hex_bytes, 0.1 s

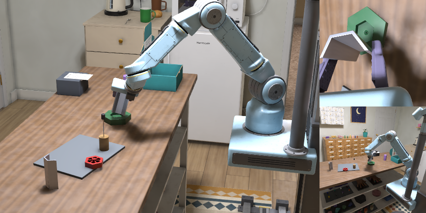R -111 728 1884, -20 75 63, 97 26 0, 53. Base. Camera 1700, 0 38 93, 100 -1 0

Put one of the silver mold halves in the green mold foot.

83B7E381B7E584C7AD661800800800
